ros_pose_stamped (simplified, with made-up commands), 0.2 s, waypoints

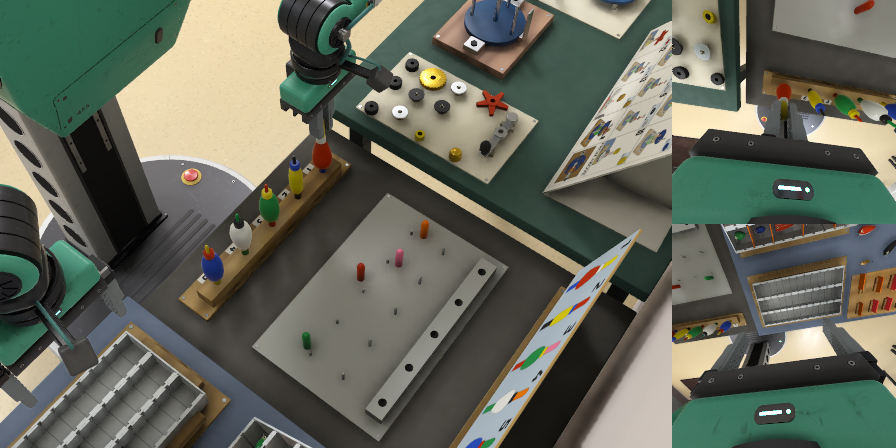R 451 -344 1063, 0 0 -100, 0 -100 0, 110. L 386 131 893, 0 0 -100, 0 -100 0, 11. Base. Camera 858 -423 1797, -33 41 -85, 79 61 -2
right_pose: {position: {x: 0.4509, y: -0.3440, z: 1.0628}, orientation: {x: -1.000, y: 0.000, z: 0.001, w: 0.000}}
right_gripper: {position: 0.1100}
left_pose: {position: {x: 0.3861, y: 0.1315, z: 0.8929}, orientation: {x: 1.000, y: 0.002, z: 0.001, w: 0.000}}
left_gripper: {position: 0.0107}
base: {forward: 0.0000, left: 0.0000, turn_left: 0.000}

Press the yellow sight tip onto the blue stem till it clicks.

right_pose: {position: {x: 0.4521, y: -0.3435, z: 1.0629}, orientation: {x: -1.000, y: 0.000, z: 0.001, w: 0.000}}
left_pose: {position: {x: 0.3864, y: 0.1327, z: 0.8912}, orientation: {x: 1.000, y: 0.002, z: -0.001, w: 0.000}}
left_gripper: {position: 0.0000}
base: {forward: -0.0001, left: 0.0000, turn_left: 0.000}
